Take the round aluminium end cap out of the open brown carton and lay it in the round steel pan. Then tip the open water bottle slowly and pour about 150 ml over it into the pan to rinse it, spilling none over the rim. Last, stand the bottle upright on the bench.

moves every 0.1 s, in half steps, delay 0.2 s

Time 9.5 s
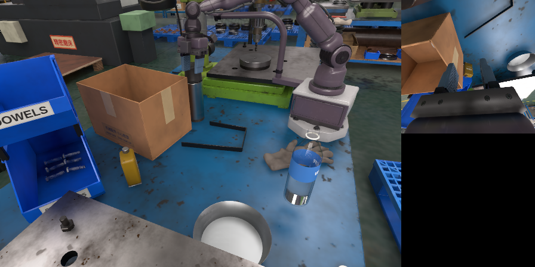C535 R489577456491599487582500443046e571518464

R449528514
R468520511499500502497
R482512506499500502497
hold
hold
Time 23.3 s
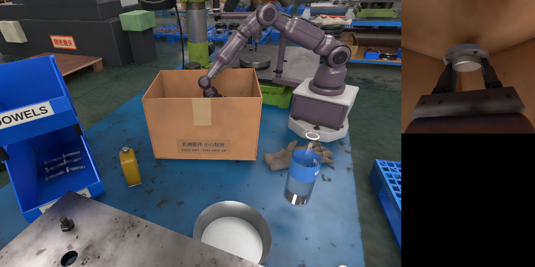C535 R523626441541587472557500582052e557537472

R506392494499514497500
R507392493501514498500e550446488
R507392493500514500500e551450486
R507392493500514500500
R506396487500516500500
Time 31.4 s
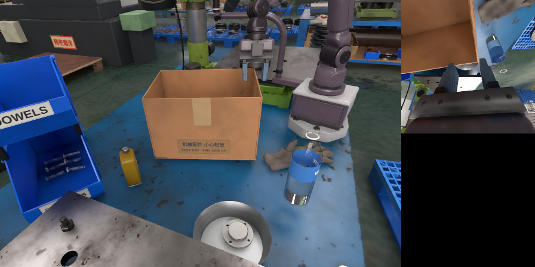C535 R542573427497597474599501490046e610498465

R524502602508498498500
R520504590507498500500
R517508572
R511516544503500499500
R503520518503500499500
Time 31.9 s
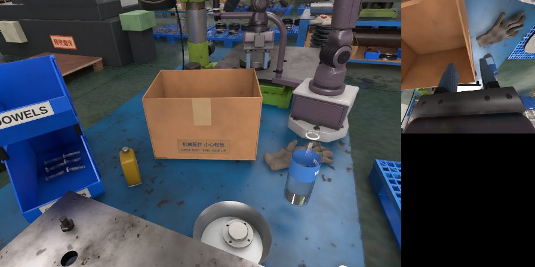C535 R548574451498598479600500491046e618497469

R500514504
hold
hold
R499512497500500500496
R499526494500500500492
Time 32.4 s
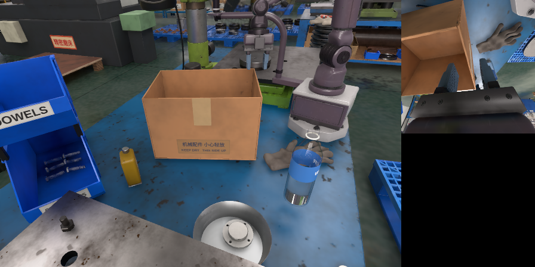C535 R549577457498598481600500491046e618497470

R500540493
R501548491500500500495
R499552490
R499552490500500500497
R501546491
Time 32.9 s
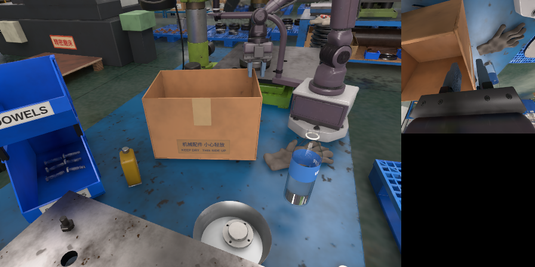C535 R549587455498598481600500491033e612497468

R500534493
R499518497500502500500
hold
R500500500500500500500
R500500500500500500470
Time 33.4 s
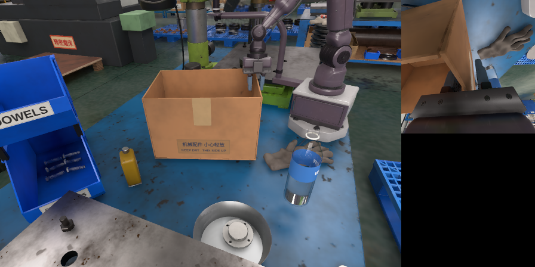C535 R549596453498598481600500491030e606499467

hold
hold
hold
hold
hold
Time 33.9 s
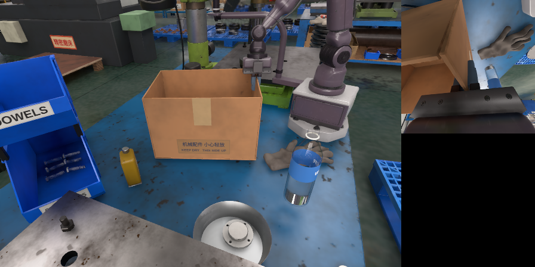C535 R549596453498598481600500490004e606499467

R500488500
R500476500
R498472499
R498472499
R498480499
hold
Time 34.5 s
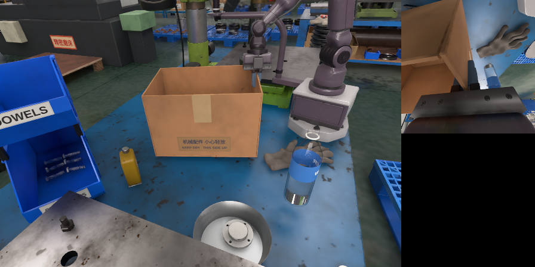C535 R549591453500598481600498490004e609498467

hold
hold
R499500502500500504500
hold
R489498498
R478498498
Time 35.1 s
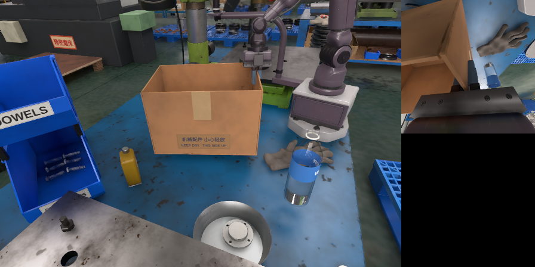C535 R549590453499598481600500490004e610498467

R464498497500504504500
R454498495500506504500
R440498494498506503500
R429500494498506503500
R417500494500508504500
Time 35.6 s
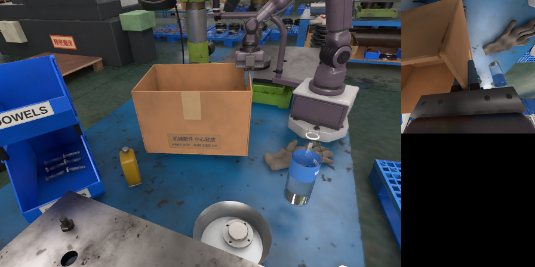C535 R540590452498598481599500488004e605499466

R411498492501510503500
R408498493500512504500
R408498497500512504500
R408498500500514504500
R406498504500516504500
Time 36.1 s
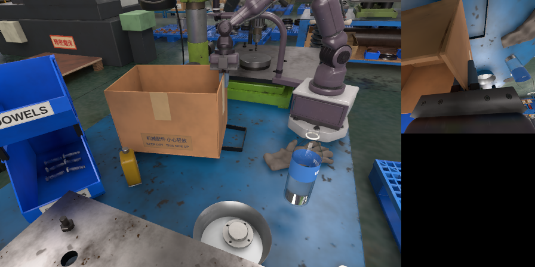C535 R515590451497598481598499478004e584508462

R407498506499518506500
R409498510500520504500
R415498516500522504500
R420498519500522504500
R423498518501522506500
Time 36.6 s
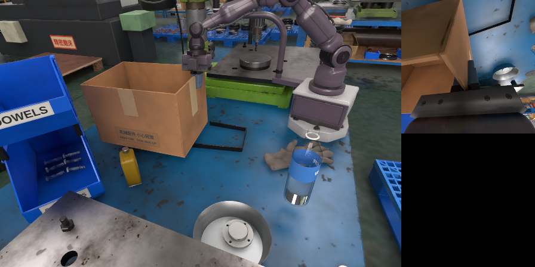C535 R493590452494598482593499463004e570520461

R426498518501522506500
R437504515500518504500
R452512513500514504500
R471520508500508504500
R486526503
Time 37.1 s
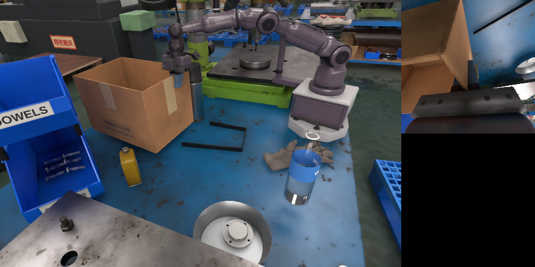C535 R475591457491598483584499446004e556539463

R496530500
R498530499
R498526499
R498522499503500499526
R499512502
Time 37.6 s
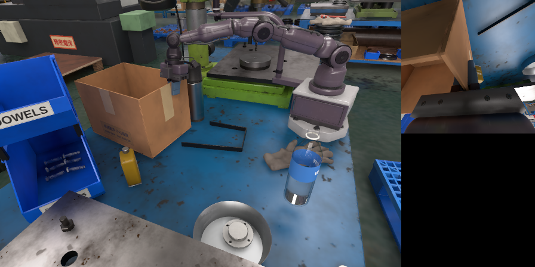C535 R472599457489598483583499444004e553546464

R499506502
hold
hold
hold
R503484502
R504464505
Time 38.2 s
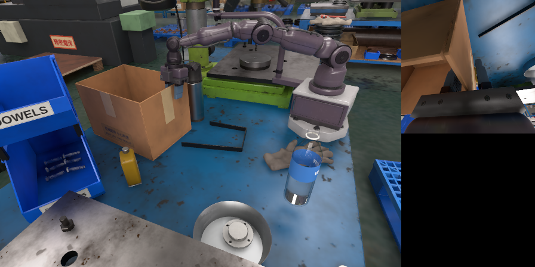C535 R472601458490598484583500444030e552547464

R506442509
R510428511497500501507
R523426500493496500500
R537434483488488500515
R552460461481482500500e544428489
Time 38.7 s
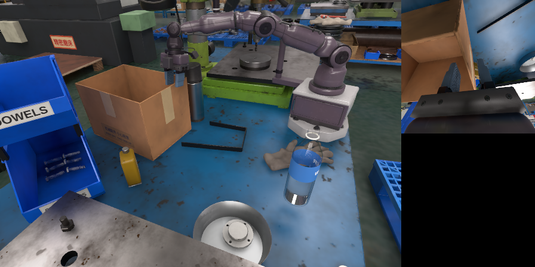C535 R474588459489598483583500444037e554542465

R564488445477478500514
R568500439474476500500
R569500437472474499514
R571500438472474499500
R571502438472474499510
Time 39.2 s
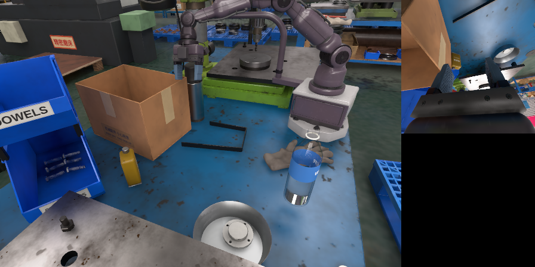C535 R492581445495591460593490465080e568521464

R571506438474476500500
R572510436474476500504
R577514432472474499500
R580520431472474499500
R581524432475476499500
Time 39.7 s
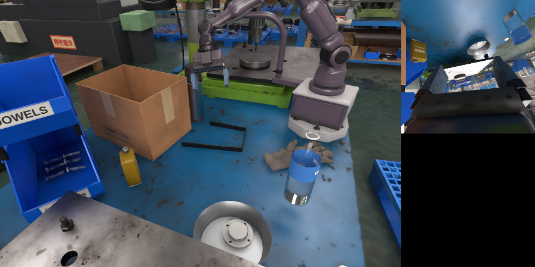C535 R510583429505580440598485488094e575514466

R582528431475476499500
R582530431474476500500
R582530431474476500500
R582530431474476500500
R581530432474474500500
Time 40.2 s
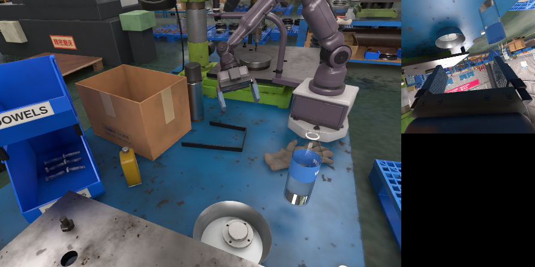C535 R534591408522561424597486517094e577512466

R580532434474474500500
R578536438474476500500e466534479
R567548445475478499500
R553560455477478500500
R533566469481482500500
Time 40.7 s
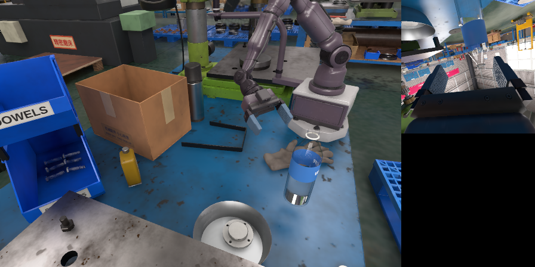C535 R554599392539543419591493540094e571518463

R518566483486488501500
R508552491490492501500
R503532495494494501500
R501516498
R500506500500500500500
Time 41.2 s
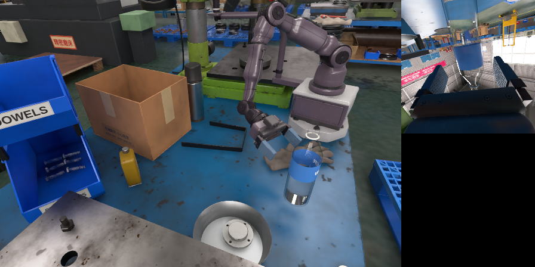C535 R561615385550531419585500552094e557537459

hold
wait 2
R508500486
R517502473
R525504459
R527506453
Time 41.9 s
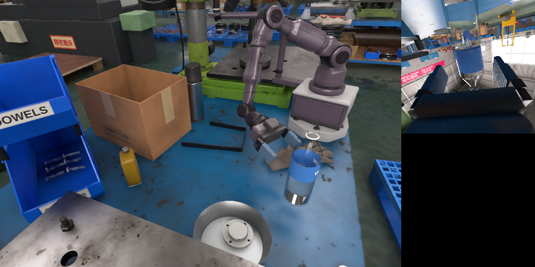C535 R561616384550531419585500552094e557537458

R528506454
R526502457
R522502464
R518502471
R509502485
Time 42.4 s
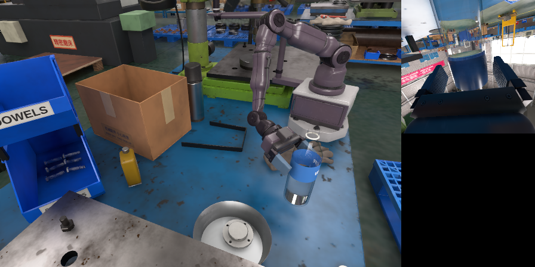C535 R568617373550531419585500553094e557540452

hold
hold
R500500500500500500496
hold
R500500500500500500496
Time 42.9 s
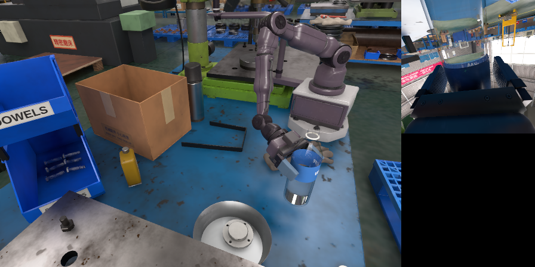C535 R571618369550531419585500552090e557541450

hold
R500500500500500500496
hold
R500500500500500500496
hold
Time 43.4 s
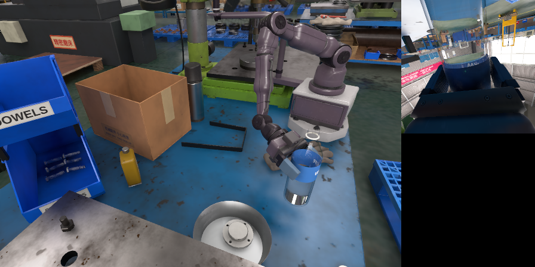C535 R571618369550531419585500552082e557541450

R500500500500500500496
hold
R500500500500500500496
hold
R500500500500500500496
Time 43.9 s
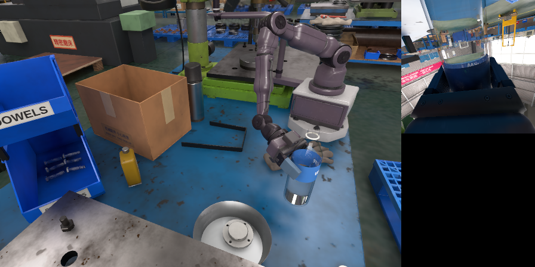C535 R571618369550531419585500553072e557541450

hold
R500500500500500500496
hold
hold
R498488499500500500496
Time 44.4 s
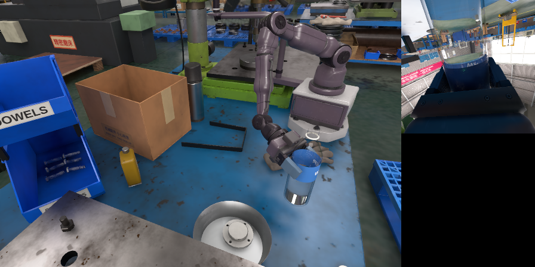C535 R571618369550531419585500553070e557541450

R498476499
R500462500
R502456501
R500458500
R500468500
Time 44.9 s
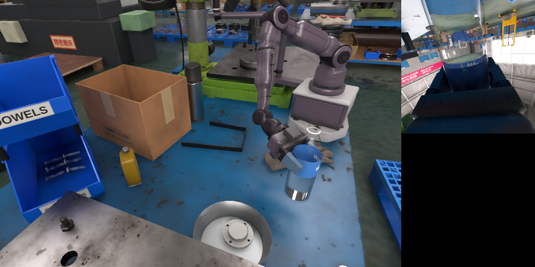C535 R571612369550531419585500552069e559538450

R500482500
hold
hold
hold
R498498499502500497500
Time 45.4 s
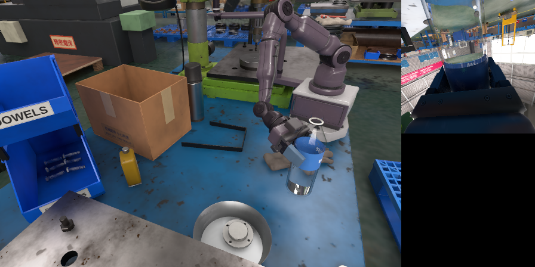C535 R571607369550531419585500553069e561532452

R495498497504500493500
R492498498507500488500
R490500496509500485500
R490498494511500481500
R488498493513500480500
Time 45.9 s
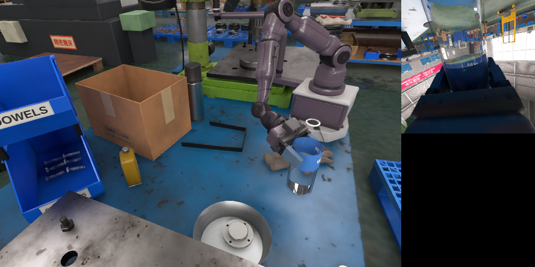C535 R569607368553531421585490552069e561533450

R485498493515500476500
R485498491517500473500
R485500491518500471500
R485500491518500471500
R484502492518502471500
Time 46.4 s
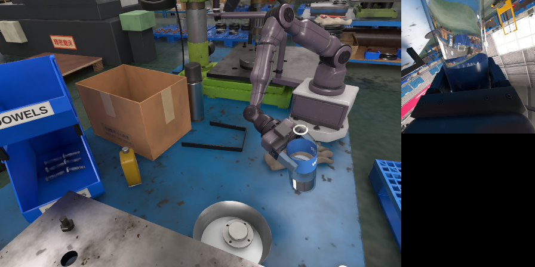C535 R566607366559529425580466550069e561536447

R484506492517502473500
R484508492517500473500
R485510491516500474500
R486514492516500474500
R485516493516502474500
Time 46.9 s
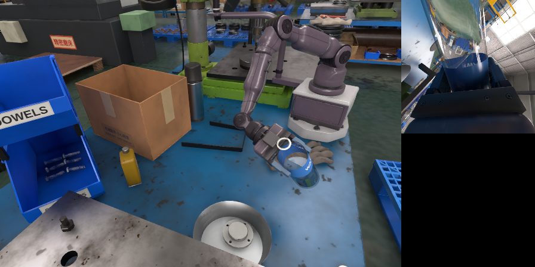C535 R561609364567524430566437541069e559544441

R485518493515502476500
R488520493514500478500
R488522493514500478500
R488524493514500478500
R488526493514500478500
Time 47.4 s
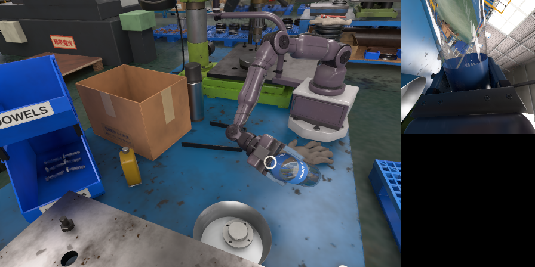C535 R557614362571518432550419531069e557554437

R488528493514502478500
R488530493514502478500
R488528493513500480500
R488528493513500480500
R489526495511500481500
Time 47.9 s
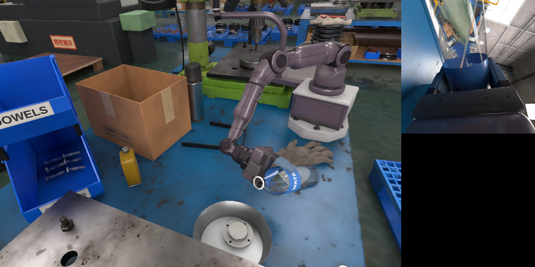C535 R554622360574512434533408521069e557567434

R490522496510500483500
R491518495508502486500
R495512497506502490500
R497506498504500493500
hold
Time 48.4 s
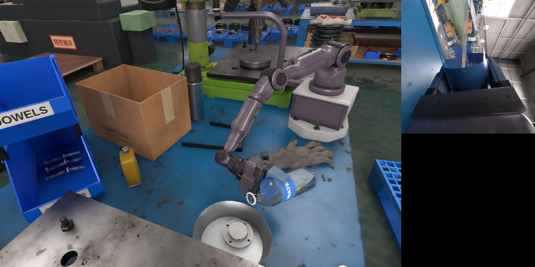C535 R552628359575508435521403513069e558578432

R500500500
hold
hold
hold
R503496502504500493500
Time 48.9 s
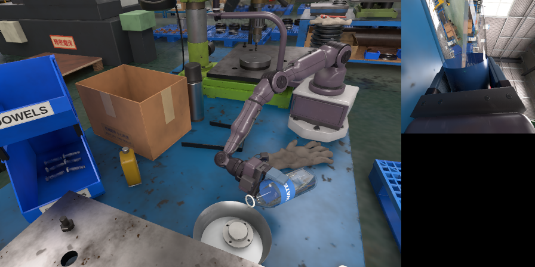C535 R551628358576507435520403512069e559580431

R507494504508500486500
R505492503509500482500
R502492501510500480500
R500492500510500483500
R500492500507500488500
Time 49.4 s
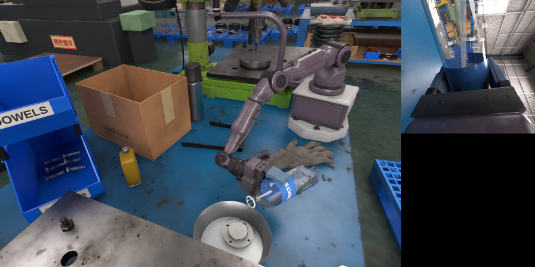C535 R552627359576503435510401507069e558579432

R500494500505500491500
R498494499505500491500
R498494499504500493500
R501496498503500495500
hold
